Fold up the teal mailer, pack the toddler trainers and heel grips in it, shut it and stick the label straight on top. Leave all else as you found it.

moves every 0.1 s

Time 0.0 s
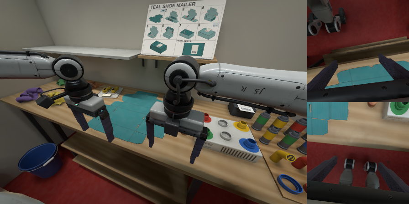C533 R514584303500600500592500460128e581521270 L444587325500600500408500540128e381509284 E523533

hold
hold
L501501502501500499500
L503502504501500498500
L505504507502499496500
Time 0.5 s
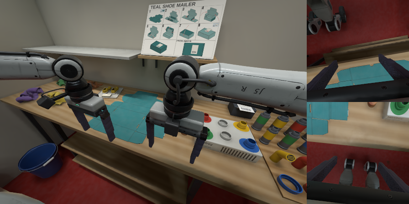C533 R514584303500600500592500460128e581521270 L445587326502600501408501540128e381510284 E523533

L508505510503499494500e497505499
L510506512505499493500e497505498
L512506515506499492500e495509498
L514507517506499490500e494513499
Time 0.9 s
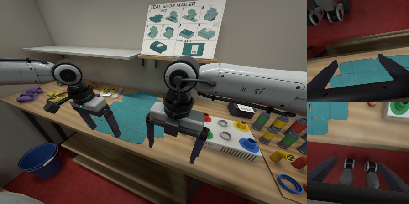C533 R514584303500600500592500460128e581521270 L449590332514599509408509539128e379513283 E523533

L516507520507499489500e494514499
L518506522508499488500e493514498
L520505524510500487500e492519498
L523504525511500485500e493521499
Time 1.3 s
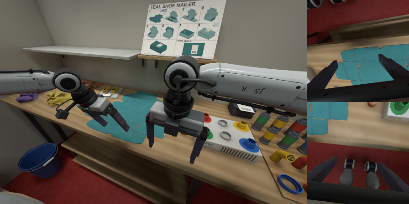C533 R514584303500600500592500460128e581521270 L458593342532592521411522540128e376519283 E523533

L525502525511500484500e494521499
L527499526512500483500e495523500
L529496526513500482500e495525500
L530492526514501482500
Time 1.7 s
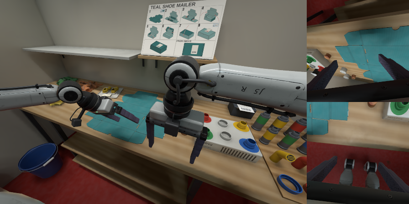C533 R514584303500600500592500460128e581521270 L468592351552578534418535545128e374530283 E523533

L531488524516502481500
L533482523518503481500
L533474520521504481500
L533466516524505481500e502525504
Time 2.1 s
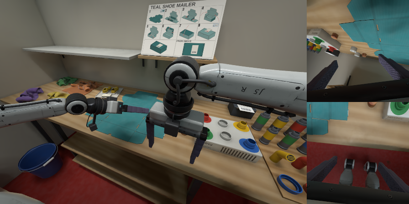C533 R514584303500600500592500460128e581521270 L484583362575544550434542562128e374542284 E523533

L533457511528507483500e504523506
L530451504530509486500e506520507
L525452496530510491500e506515506
L521454491531510495500e506510507
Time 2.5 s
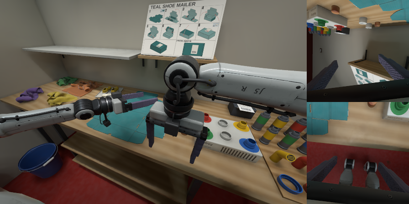C533 R514584303500600500592500460128e581521270 L495565363586510551448524582128e376550287 E523533

L520457486531511497500e506507508
L518463481531511500500e505505507
L517469476531511502500e505504507
L516475472531512504500e505502507
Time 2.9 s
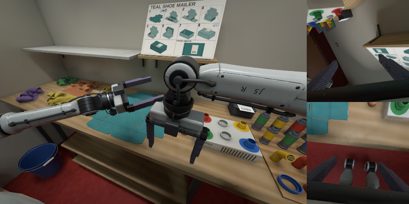C533 R514584303500600500592500460128e581521270 L505546353594487532466476591128e378552290 E523533

L515482470531512506500
L515490469530512508500
L514498469529513509500
L512507471528513511500
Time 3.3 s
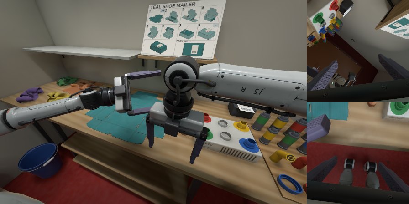C533 R514584303500600500592500460128e581521270 L511543339599491507488435575128e380552293 E523533

L509514474528512513500
L506520478527511514500
L503526483526510515500
L500530489525509517500
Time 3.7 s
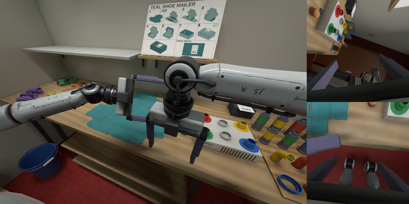C533 R514584303500600500592500460128e581521270 L513551331599509492512412546128e382550297 E523533

L497533496524508518500
L495534502524507519500
L492534506523507520500
L488533510521507521500
